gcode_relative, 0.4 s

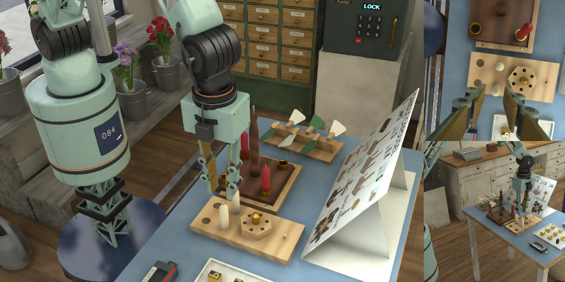R 711 -223 993, -1 2 -100, 100 1 -1, 37. Camera 1117 -873 1666, -44 68 -58, 86 50 -7

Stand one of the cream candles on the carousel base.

G91 G1 X3.3 Y-5.0 Z-5.8
